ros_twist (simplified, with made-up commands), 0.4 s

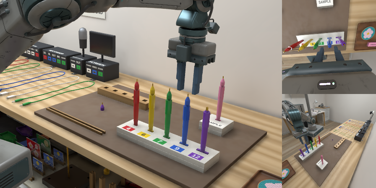R 385 -472 1004, 0 0 -100, -23 -97 0, 34. Camera -398 -722 1281, 84 41 -35, 45 -89 3

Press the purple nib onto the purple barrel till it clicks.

twist: {linear: {x: 0.061, y: 0.160, z: 0.031}, angular: {x: 0.00, y: 0.00, z: 0.00}}
gripper: {position: 0.034}
